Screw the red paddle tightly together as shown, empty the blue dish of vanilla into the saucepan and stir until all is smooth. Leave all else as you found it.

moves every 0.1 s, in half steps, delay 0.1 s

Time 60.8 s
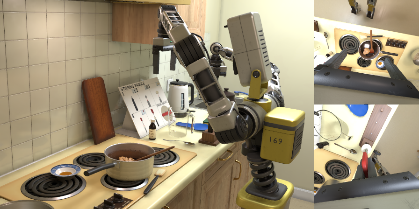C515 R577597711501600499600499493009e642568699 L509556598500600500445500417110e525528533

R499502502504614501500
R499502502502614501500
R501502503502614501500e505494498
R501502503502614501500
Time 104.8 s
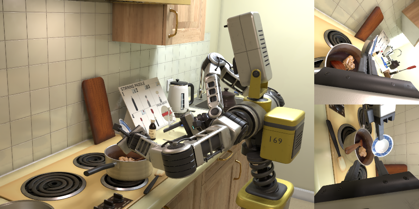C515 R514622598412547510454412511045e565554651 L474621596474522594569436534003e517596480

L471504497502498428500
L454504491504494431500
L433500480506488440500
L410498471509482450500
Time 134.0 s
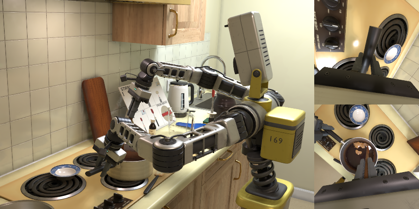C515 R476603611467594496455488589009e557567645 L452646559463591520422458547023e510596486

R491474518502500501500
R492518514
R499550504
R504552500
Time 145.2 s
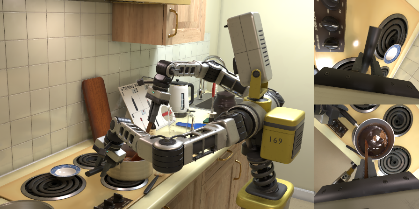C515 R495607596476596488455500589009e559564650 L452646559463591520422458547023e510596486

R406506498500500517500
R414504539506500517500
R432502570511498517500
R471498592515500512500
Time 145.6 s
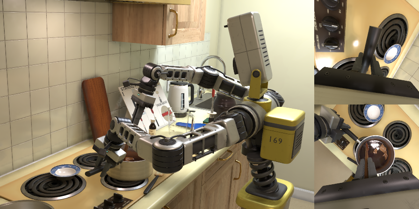C515 R478608598468594490455494589009e556568641 L452646559463591520422458547023e510596487

R513498593516502504500
R555494573513502494500
R584494543510502485500
R595496503504502480500
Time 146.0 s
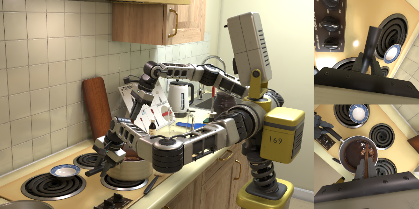C515 R483607614465594498456485589009e562564657 L452646559463591520422458547023e510596486

R590498462495502479500
R563500426486500482500
R528504406482498486500
R481508405480498496500
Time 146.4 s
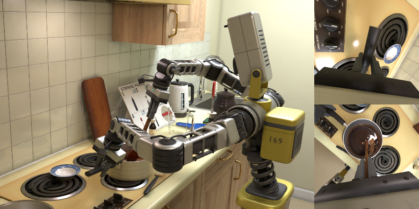C515 R498606606475597495456493590009e563562656 L452646559463591520422458547023e510596486

R443506420484498509500
R417506459492500516500
R405504497499500519500
R412504539507500516500
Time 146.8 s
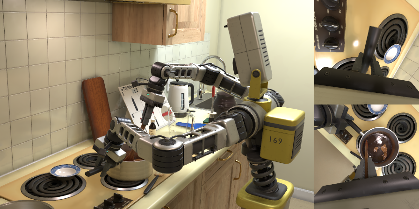C515 R486608593471595487456499590009e557566644 L452646559463591520422458547023e510596487

R433502568511498515500
R471500590515500510500
R512496595516502504500
R555494573513502494500
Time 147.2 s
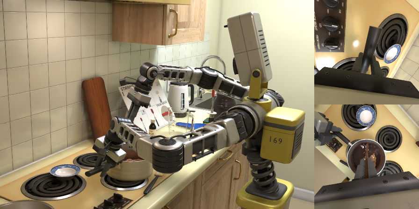C515 R476608608465593496456487589009e558567649 L452646559463591520422458547023e510596486

R582494543508502486500
R592494500500502483500e530470544
R587494459494502483500
R561496425486500486500
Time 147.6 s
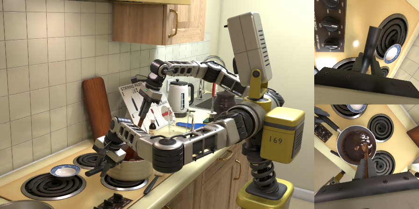C515 R493607614472596499456488589009e564561659 L452646559463591520422458547023e510596486

R526500407482498491500
R481504415482498497500
R450504429481496503500
R460504454
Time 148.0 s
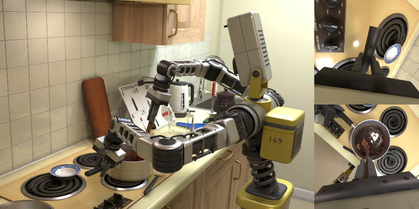C515 R494607598473596494457494590009e560562650 L452646558463591519423458548023e510596487

R485502477486496499500
hold
hold
hold
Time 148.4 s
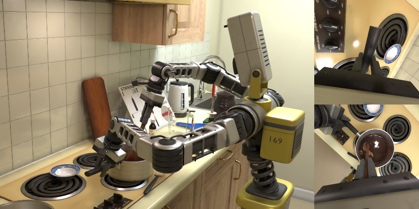C515 R490607595471595490456496590009e559563648 L452646558463591519423458548023e510596486

R505504493
hold
hold
hold
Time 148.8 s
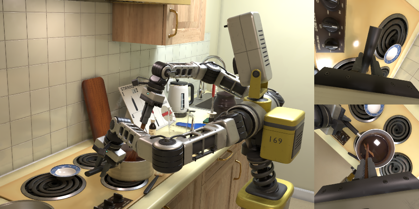C515 R490607595470595489456496590009e559563649 L452646558463591519423458548023e510596487

hold
hold
hold
hold
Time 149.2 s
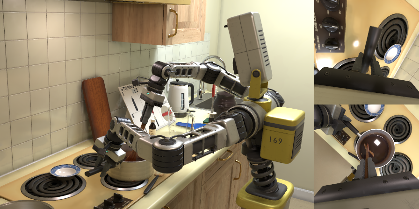C515 R490607595471595489456497590009e559563649 L452646558463591519423458548023e510596487

hold
hold
hold
hold
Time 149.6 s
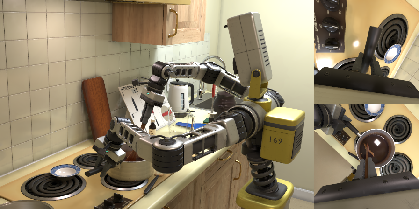C515 R490607595471595489456497590009e559563649 L452646558463591519423458548023e510596487

hold
hold
hold
hold
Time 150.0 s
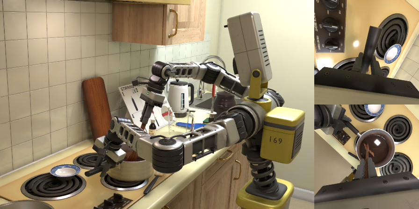C515 R490607595471595489456497590009e559563649 L452646558463591519423458548023e510596487

hold
hold
hold
hold
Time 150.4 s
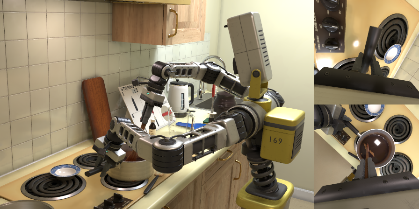C515 R490607595471595489456497590009e559563649 L452646558463591519423458548023e510596487

hold
hold
hold
R501482487498498495500
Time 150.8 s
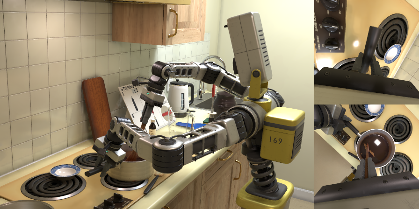C515 R490607594471595489456497590009e559563649 L452646558463591519423458548023e510596487

R498460482502498494500
R489462485
R481482495498498499500
R483516500
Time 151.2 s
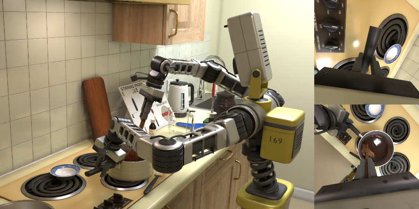C515 R489601592473596491455496589009e559561642 L452646558463591519422458547023e510596487

R493540502
R500540500
R503524499
R501490498497500497500
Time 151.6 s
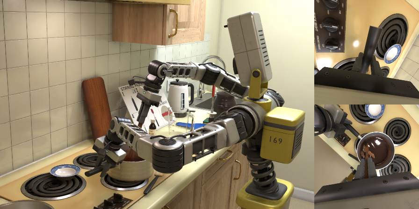C515 R487607592471595491455495589009e558564643 L452646558463591519422458547023e510596486

R502460501
R509458505
R516478513499500497500
R513512511
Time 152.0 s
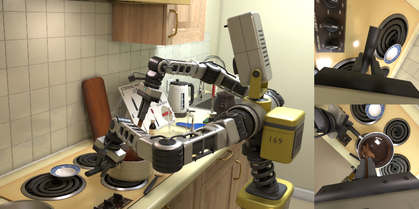C515 R488601593472596490455496589009e559561644 L452646558463591519422458547023e510596487

R505538504501500498500
R499542502
R499530502
R500500500
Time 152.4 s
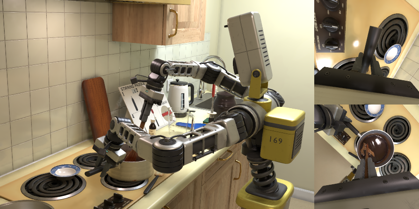C515 R490605594472595490455496589009e559563646 L452646558463591519422458547023e510596487

R500472500
R506468507501500496500
R514480514
R510512513
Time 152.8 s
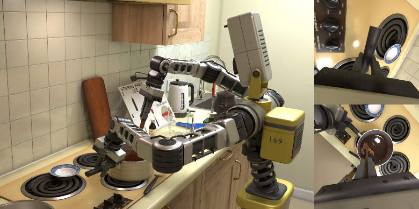C515 R491601595474596491455496589009e560560646 L452646558463591519422458547023e510596487

R504538506
R499540502
R500526500
R498498499
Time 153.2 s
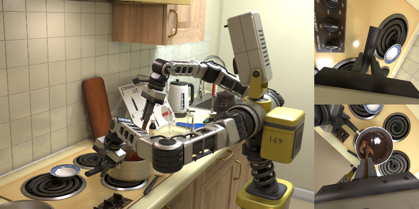C515 R492605596473596491456496589009e560562649 L452646558463591519422458547023e510596487

R500472500
R506468507501500498500
R511478515503500499500
R510512513
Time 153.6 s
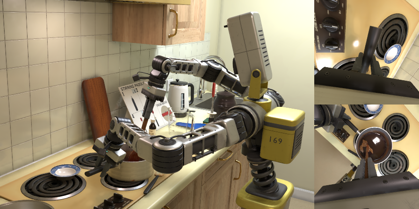C515 R493601597474596492455496589009e561560649 L452646558463591519422458548023e510596486

R504538506
R499542502
R500524500
R500496500
